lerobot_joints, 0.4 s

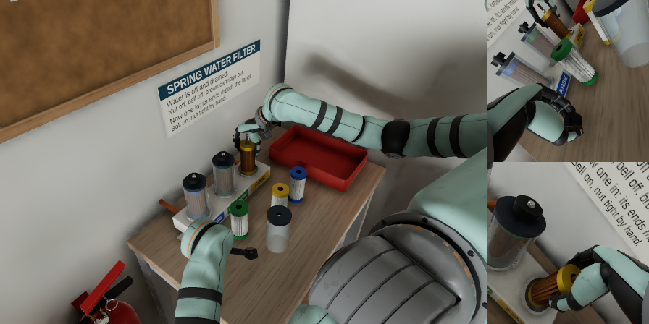R joints 59 10 -34 75 51 -91 53, 588 21 118, 0 0 -100, 93 38 0, 40, tips 12 11 105, 18 64 106, 3 64 106. L joints 4 46 -15 128 59 -83 39, 385 245 40, 0 0 -100, -92 39 0, 21, tips 14 -23 104, 19 -56 105, 4 -58 104. Torso joints 281. Base. Camera -13 420 670, 65 -42 -64, -55 -84 -1
{"right_j1.pos": 58.9, "right_j2.pos": 10.3, "right_j3.pos": -34.4, "right_j4.pos": 74.6, "right_j5.pos": 51.2, "right_j6.pos": -90.6, "right_j7.pos": 53.5, "right_grip.pos": 50, "right_thumb_x.pos": 12.3, "right_thumb_y.pos": 10.9, "right_thumb_z.pos": 104.9, "right_index_x.pos": 18.0, "right_index_y.pos": 63.7, "right_index_z.pos": 105.6, "right_middle_x.pos": 3.3, "right_middle_y.pos": 63.7, "right_middle_z.pos": 105.6, "left_j1.pos": 3.9, "left_j2.pos": 45.6, "left_j3.pos": -14.8, "left_j4.pos": 127.6, "left_j5.pos": 59.3, "left_j6.pos": -82.5, "left_j7.pos": 39.1, "left_grip.pos": 26, "left_thumb_x.pos": 13.6, "left_thumb_y.pos": -23.4, "left_thumb_z.pos": 103.7, "left_index_x.pos": 18.6, "left_index_y.pos": -56.0, "left_index_z.pos": 104.6, "left_middle_x.pos": 3.8, "left_middle_y.pos": -57.7, "left_middle_z.pos": 104.5, "t1.pos": 281.2, "forward.pos": 0.0, "left.pos": 0.0, "turn_left.pos": 0.0}

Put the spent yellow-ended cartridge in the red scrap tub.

{"right_j1.pos": 61.8, "right_j2.pos": 12.4, "right_j3.pos": -35.9, "right_j4.pos": 76.3, "right_j5.pos": 55.7, "right_j6.pos": -93.4, "right_j7.pos": 56.7, "right_grip.pos": 26, "right_thumb_x.pos": 14.6, "right_thumb_y.pos": 39.2, "right_thumb_z.pos": 97.6, "right_index_x.pos": 16.9, "right_index_y.pos": 45.1, "right_index_z.pos": 100.7, "right_middle_x.pos": 3.7, "right_middle_y.pos": 54.4, "right_middle_z.pos": 102.5, "left_j1.pos": 3.8, "left_j2.pos": 45.6, "left_j3.pos": -14.9, "left_j4.pos": 127.6, "left_j5.pos": 59.2, "left_j6.pos": -82.5, "left_j7.pos": 39.0, "left_grip.pos": 8, "left_thumb_x.pos": 14.9, "left_thumb_y.pos": -45.4, "left_thumb_z.pos": 95.7, "left_index_x.pos": 16.6, "left_index_y.pos": -41.5, "left_index_z.pos": 99.4, "left_middle_x.pos": 4.2, "left_middle_y.pos": -49.3, "left_middle_z.pos": 101.4, "t1.pos": 281.9, "forward.pos": 0.0, "left.pos": -0.2, "turn_left.pos": 0.0}
